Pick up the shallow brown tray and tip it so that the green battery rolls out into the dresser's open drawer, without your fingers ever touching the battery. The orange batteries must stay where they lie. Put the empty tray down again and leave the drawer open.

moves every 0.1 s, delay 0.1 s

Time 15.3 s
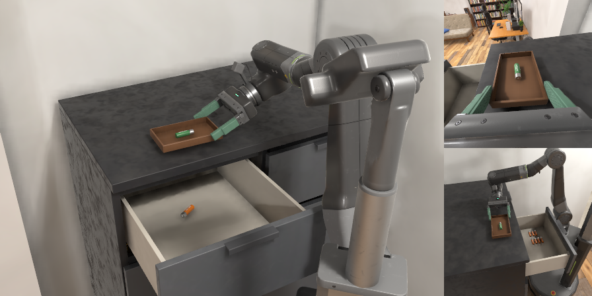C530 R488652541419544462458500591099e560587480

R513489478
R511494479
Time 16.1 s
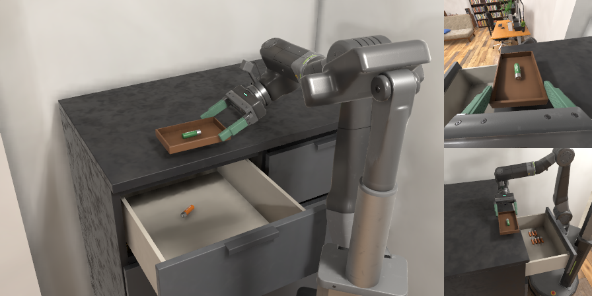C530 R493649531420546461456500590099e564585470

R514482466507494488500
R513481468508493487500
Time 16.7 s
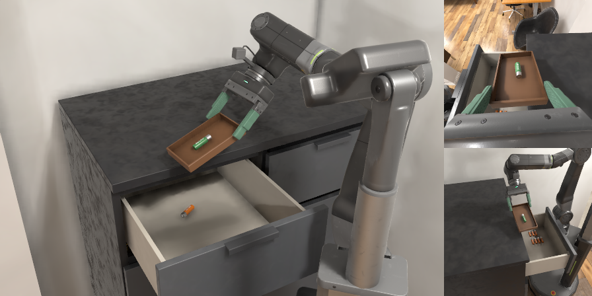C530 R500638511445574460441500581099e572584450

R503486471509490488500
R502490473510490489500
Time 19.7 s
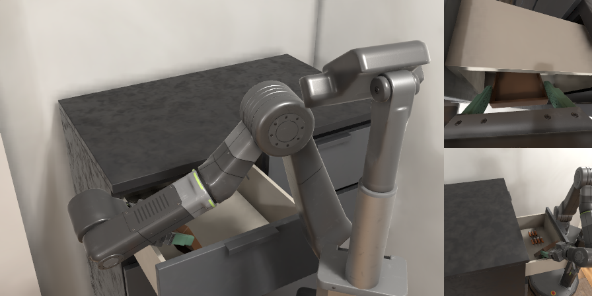C530 R472676468553562558426500567099e522596440

R507497506495500504500
R512495512490500509500
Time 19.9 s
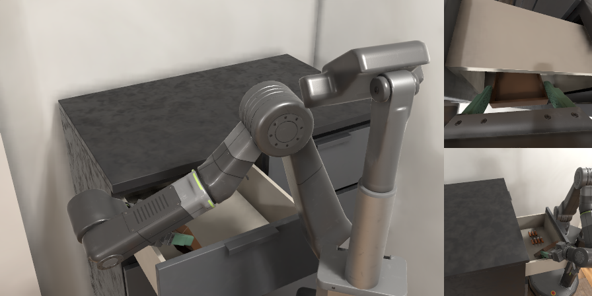C530 R473676468551564557426500567099e524595441

R515493516487500512500
R515494516486500513500
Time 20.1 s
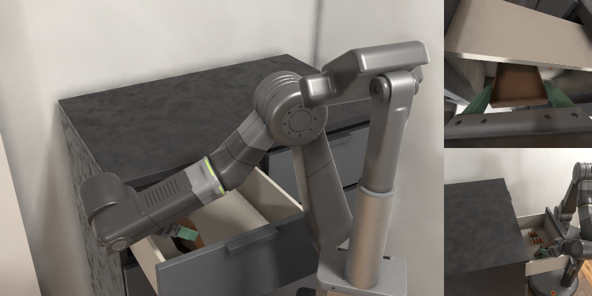C530 R476675472545574550426500567099e532591445

R514491516486500513500
R515487516486500513500
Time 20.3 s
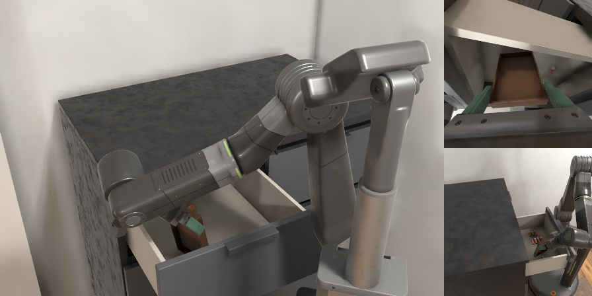C530 R479673475537583542426500567099e542588449

R515483516485500513500
R515479516485500512500
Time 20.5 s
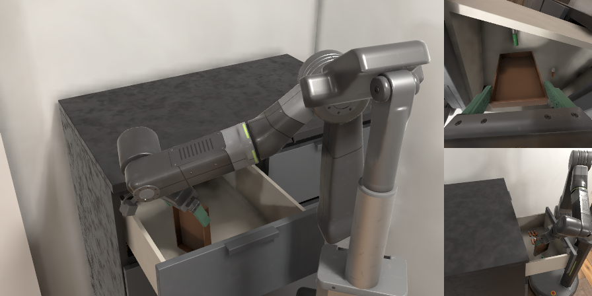C530 R482670478529590532426500567099e552585452

R515476517486500512500
R515473516487500513500
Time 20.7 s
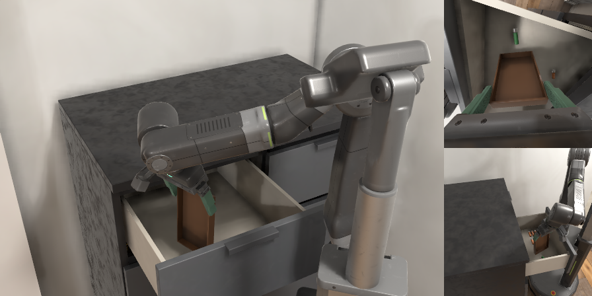C530 R485665482520596521426501567099e561584454

R515471515486500513500
R515470515486500513500
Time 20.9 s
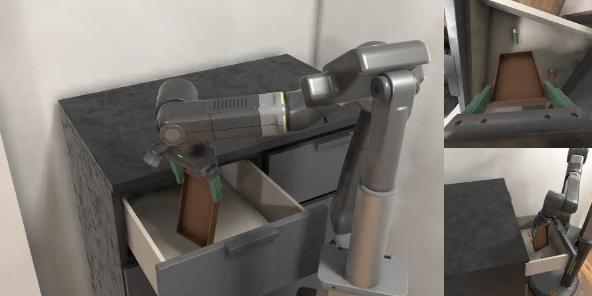C530 R488659485510599511426500567099e570584454

R514470516486500512500
R514470515486500512500
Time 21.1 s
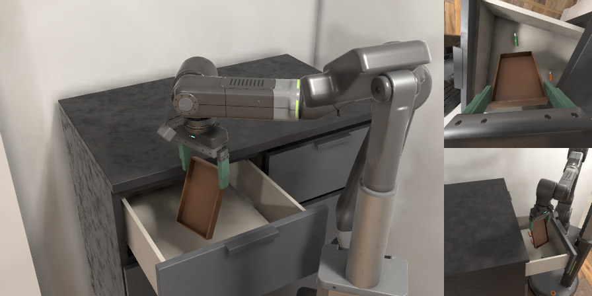C530 R491652488500600500426500567099e576584452

R513472514486500512500
R513474513486500513500
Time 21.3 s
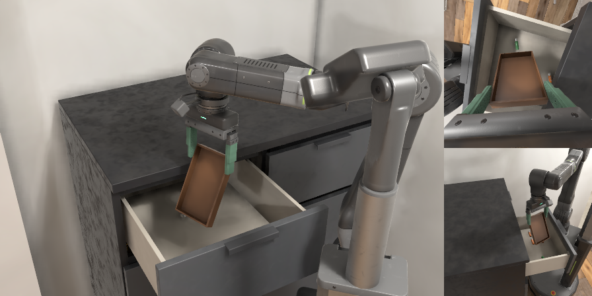C530 R494646491491599489426500567099e579584450

R512476513486500513500
R511480514486501512500
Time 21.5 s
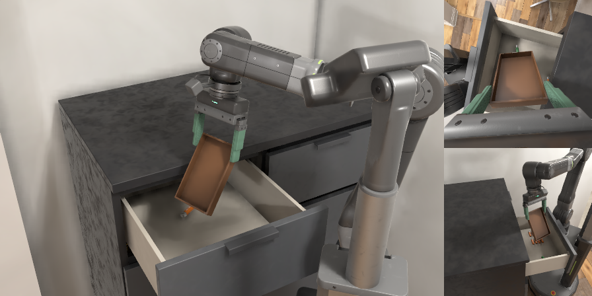C530 R497641494481596479426500567099e580584448

R507485518486502512500
R504489524487503512500
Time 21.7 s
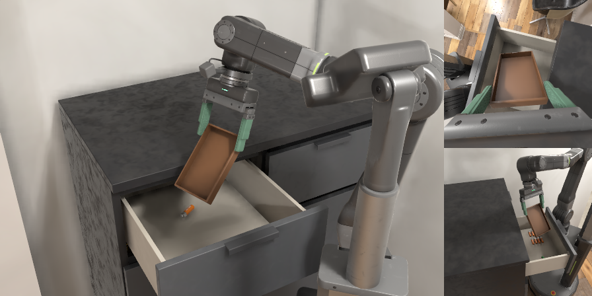C530 R498637497472591469426500568099e578584447

R500495531487505512500
R497501535487507512500
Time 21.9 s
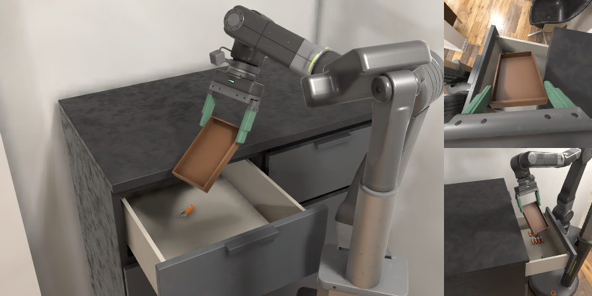C530 R498636504462584462429500570099e574584450

R495507537488509513500
R494511538489510513500
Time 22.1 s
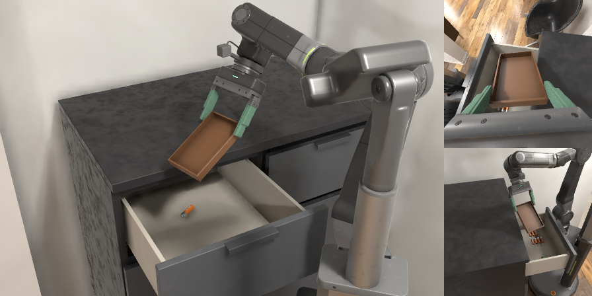C530 R497637512452576457434500575099e569584455

R492514538490510512500
R490516537491510513500
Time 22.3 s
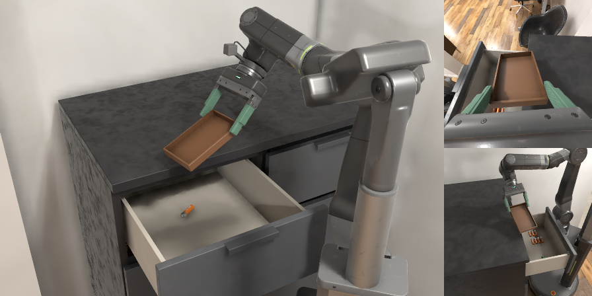C530 R495640521442568455439500580099e566584461

R489517536491511514500
R488518536492511513500
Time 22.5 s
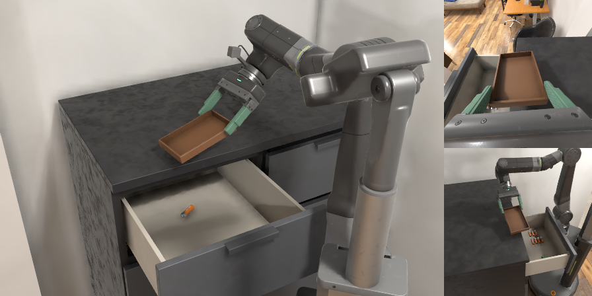C530 R493644529431558456446500584099e563585469

R486518536493510512500
R486518533494509510500
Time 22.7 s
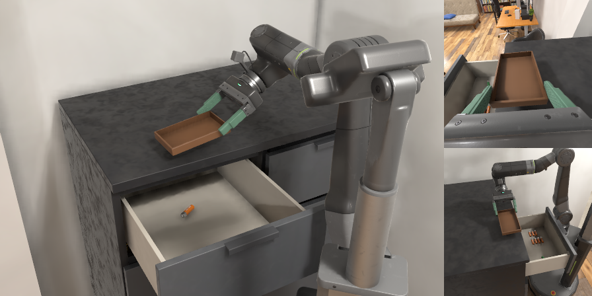C530 R490648537423549459452500588099e561586476

R491518521497506506500
R496518509
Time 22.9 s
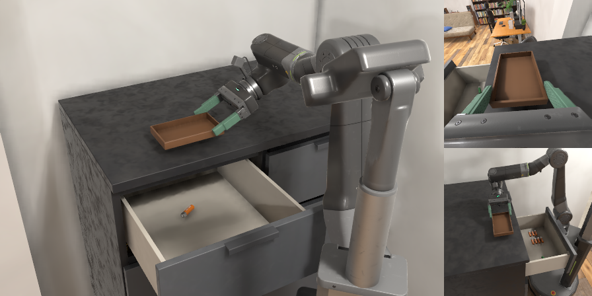C530 R487652543419544461457500590099e559588482

R499514501
R500509499
